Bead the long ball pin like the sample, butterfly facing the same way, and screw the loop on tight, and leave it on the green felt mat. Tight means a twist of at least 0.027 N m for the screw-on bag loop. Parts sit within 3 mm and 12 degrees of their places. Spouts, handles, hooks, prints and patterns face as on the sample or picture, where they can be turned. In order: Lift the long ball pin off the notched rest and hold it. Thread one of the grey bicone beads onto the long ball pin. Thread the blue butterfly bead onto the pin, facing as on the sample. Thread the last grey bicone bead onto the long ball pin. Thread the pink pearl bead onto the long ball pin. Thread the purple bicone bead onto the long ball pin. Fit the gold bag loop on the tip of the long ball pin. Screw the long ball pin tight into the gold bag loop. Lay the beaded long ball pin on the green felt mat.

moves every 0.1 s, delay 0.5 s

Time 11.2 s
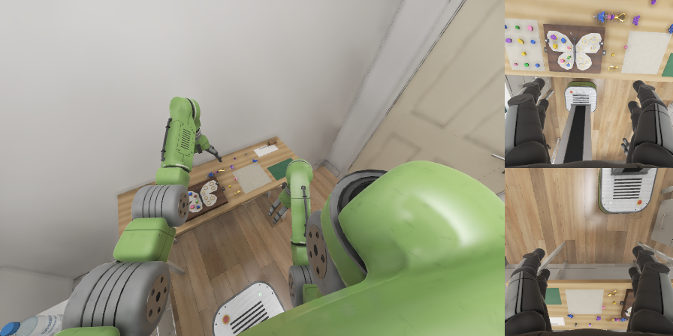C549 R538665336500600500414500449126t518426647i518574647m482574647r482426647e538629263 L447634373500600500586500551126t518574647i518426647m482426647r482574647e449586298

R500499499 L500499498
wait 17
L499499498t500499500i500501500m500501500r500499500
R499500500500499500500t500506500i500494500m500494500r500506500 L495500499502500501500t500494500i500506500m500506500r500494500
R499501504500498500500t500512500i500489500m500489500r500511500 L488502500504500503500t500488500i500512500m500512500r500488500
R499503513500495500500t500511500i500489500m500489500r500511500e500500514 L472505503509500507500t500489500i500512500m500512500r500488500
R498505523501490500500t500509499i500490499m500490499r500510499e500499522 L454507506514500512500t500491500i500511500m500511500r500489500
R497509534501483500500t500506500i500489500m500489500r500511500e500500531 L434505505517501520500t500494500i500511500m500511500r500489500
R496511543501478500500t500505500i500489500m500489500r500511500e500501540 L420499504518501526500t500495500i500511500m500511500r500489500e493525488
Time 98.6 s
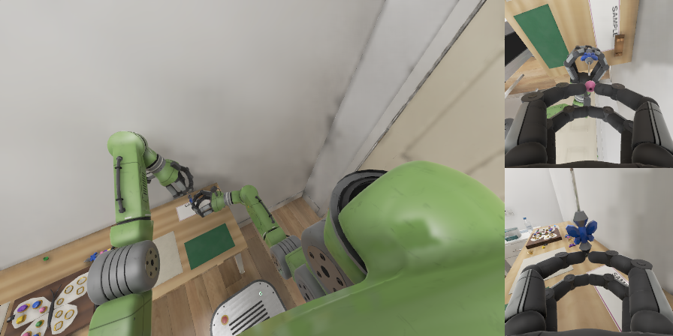C549 R434670343402516489491511599003t518488631i518507631m482506630r482494630e530640284 L439636344537592509476500597009t519514631i518489631m482494630r482506630e438598267

L501503498i499515491
L502503499i499515490
L503503500i499515490
L503502500i499515490
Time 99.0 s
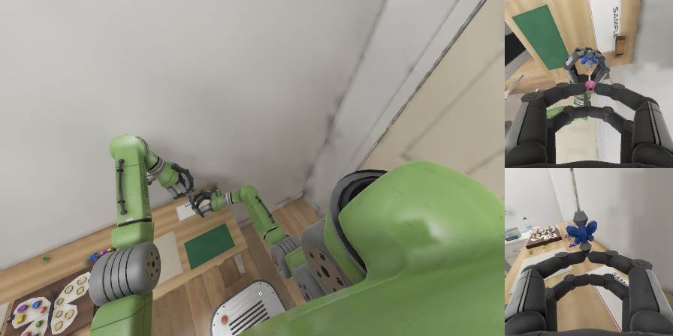C549 R434670343402516489491511599003t518488631i518507631m482506630r482494630e530640284 L439638344537592509476500597009t519514631i518489631m482494630r482506630e438600267

L503503500i499515491
L503504499500500504500i499515491
L502503499500500508500i499515490
L502503499499500512500i499515490
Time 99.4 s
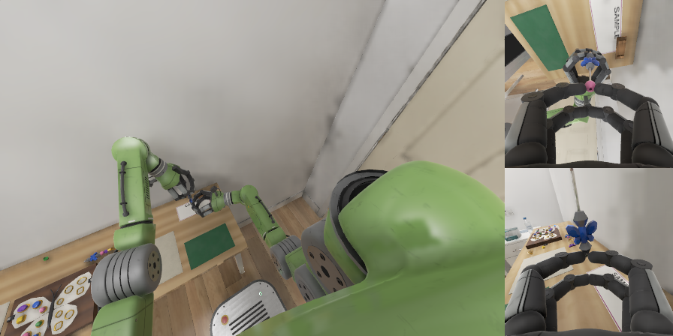C549 R434670343402516489491511599003t518488631i518507631m482506630r482494630e530640284 L439640344537592509476500597009t519514631i518489631m482494630r482506630e438601267

L502504498498500514500i499515490
L502504498498500513500i499515491
Ri499486490 L501503499499500511500
L500505499
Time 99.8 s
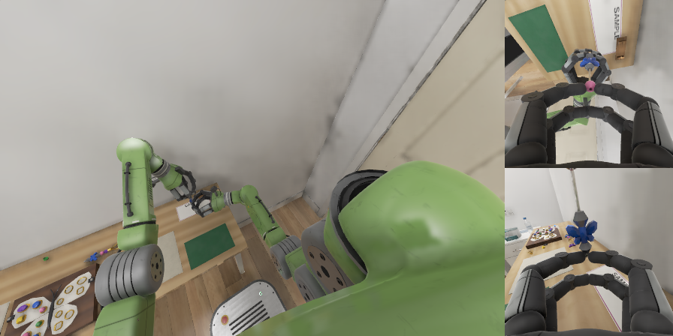C549 R434670343402516489491511599003t518488631i518507631m482506630r482494630e530640284 L440642344532594509476499597009t519514631i518489631m482494630r482506630e440602266

L500508499
L500511499
L500511499
L500509498
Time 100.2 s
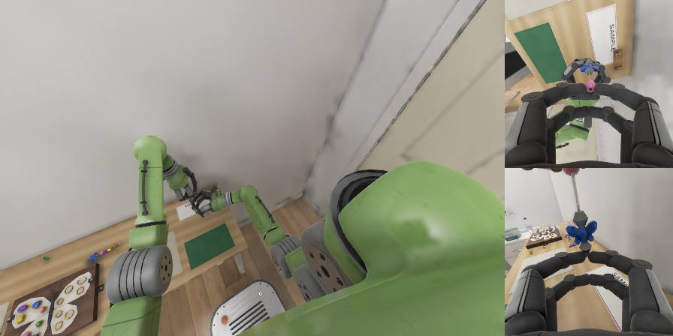C549 R434670343402516489491511599003t518488631i518507631m482506630r482494630e530640284 L440644344515599506476497597009t519514631i518489631m482494630r482506630e444603267

R500499498501500500500 L500506498
hold
hold
hold
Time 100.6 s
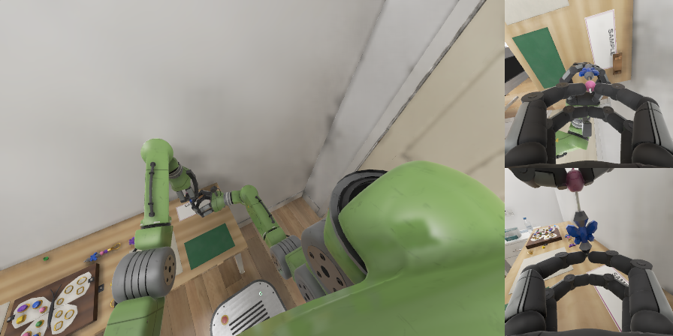C549 R434670343402516489491511599003t518488631i518507631m482506630r482494630e530640284 L440648344513599506477497597009t519514631i518489631m482494630r482506630e444606267

hold
Li499514491m500510494
Lt500496498i499507496m500505497r500495497
Lt500501500i500501500m500501500r500499500
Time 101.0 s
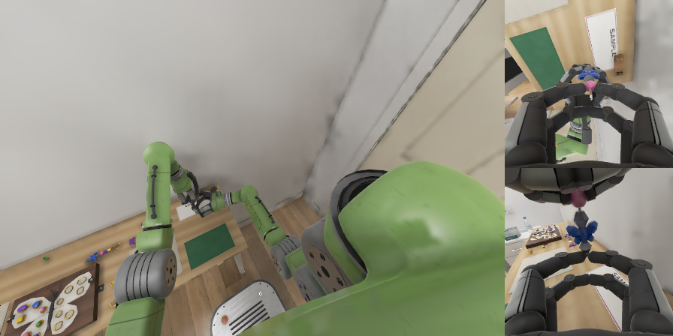C549 R434670343402516489491510599003t518488631i518507631m482506630r482494630e530640283 L440650344513599506477497597009t519514631i518489631m482494630r482506630e444607266

Li500499500m500499500r500501500
Lt500502500i500498500m500498500r500502500
Lt500502500i500497500m500498500r500502500
Lt500503500i500496500m500497500r500503500
Lt500508500i500492500m500488500r500512500
Lt500506499i500493499m500488500r500512500
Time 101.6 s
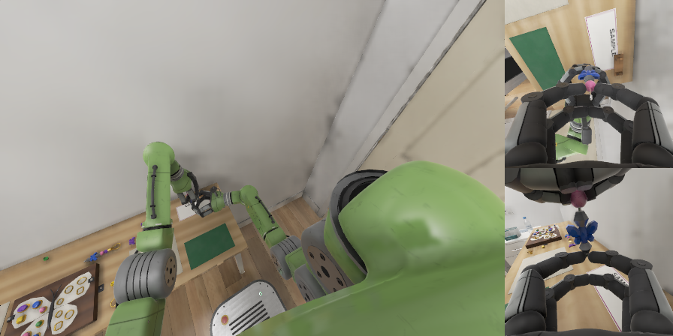C549 R434670343402516489491510599003t518488631i518507631m482506630r482494630e530640283 L440649344513599506476497597010t519515631i518488631m482493630r482506630e444607266

Lt499502499r500510500
hold
hold
hold
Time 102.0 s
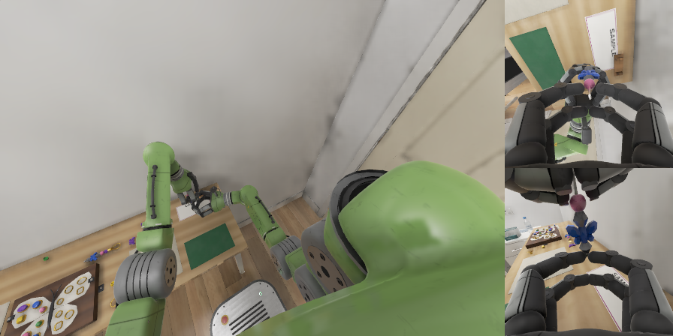C549 R434670343402516489491510599003t518488631i518507631m482506630r482494630e530640283 L440649344513599506477497597017t519518631i518485631m482490630r482509630e444607266

hold
hold
hold
L498498499
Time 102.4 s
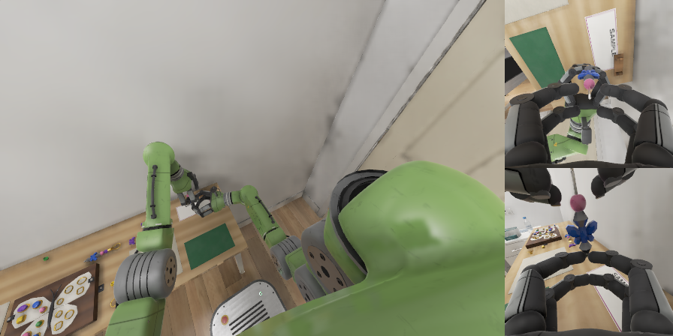C549 R434670343402516489491510599003t518488631i518507631m482506630r482494630e530640283 L440649344513599506477497597026t518521631i518479630m482479630r482521630e444607266

L494497498
L484495495
L472494492500498500500
R500500499 L458497490500493501500
L449503490499486501500
L446513491499476501500
L448520494499469501500
L452526495499465501500
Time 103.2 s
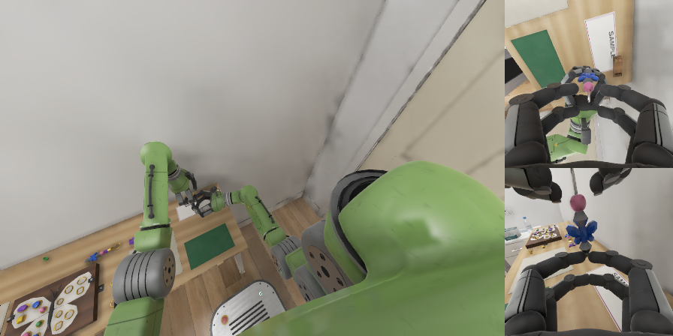C549 R434670343402516489491510599003t518488631i518507631m482506630r482494630e530640283 L435648343513599506476497597026t518521631i518479630m482479630r482521630e442606266

L455527495499463501500
L456528495500462501500
R501499499 L456528495501462501500
L455528494502462501500
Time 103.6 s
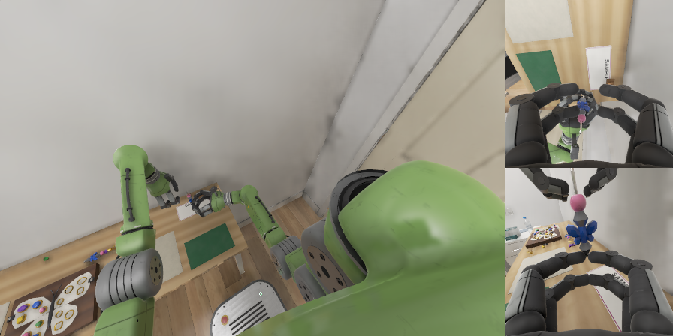C549 R434670343402516489491510599003t518488631i518507631m482506630r482494630e530640284 L415651340511599508453498588026t518521631i518479630m482479630r482521630e434608264

L455529494502463500500
L455529493502465500500
L457530493502469500500
L466529495502477500500
